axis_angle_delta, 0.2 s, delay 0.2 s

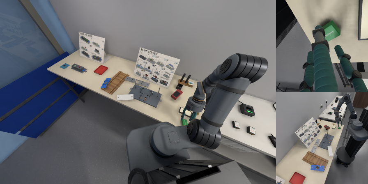R 158 -270 61, -34 12 -93, 89 -28 -35, 58. Base. Head -13 54. Camera 12 152 759, 58 -14 -80, -23 -97 0

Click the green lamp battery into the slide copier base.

position: -0.6 0.0 -2.9; rotation: 0.73 -0.66 -0.14 0.4
